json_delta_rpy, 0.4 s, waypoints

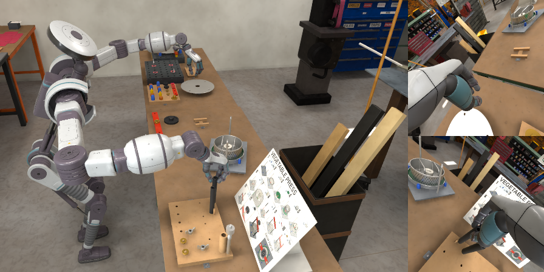R 632 -703 165, 0 0 -100, 100 6 0, 11, tips 22 41 153, 30 73 154, 6 73 154. L 883 415 193, 0 1 -100, -71 71 0, 16, tips 21 -40 153, 30 -76 155, 6 -76 155. Base. Camera 208 -1744 1107, 28 79 -54, 95 -32 3

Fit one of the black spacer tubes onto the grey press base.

{"right": {"position": {"x": 24.1, "y": 18.0, "z": 53.0}, "rotation": {"roll": -0.3, "pitch": 0.2, "yaw": -3.0}, "grip": 0.00, "thumb": {"thumb_x": 1.0, "thumb_y": 10.5, "thumb_z": -3.0}, "index": {"index_x": -0.8, "index_y": -7.5, "index_z": -2.5}, "middle": {"middle_x": 0.1, "middle_y": -3.4, "middle_z": -1.1}}, "left": {"position": {"x": -0.1, "y": 0.3, "z": -0.1}, "thumb": {"thumb_x": 0.0, "thumb_y": -0.1, "thumb_z": 0.0}, "index": {"index_x": 0.0, "index_y": 0.1, "index_z": 0.0}, "middle": {"middle_x": 0.0, "middle_y": -0.6, "middle_z": -0.8}}}
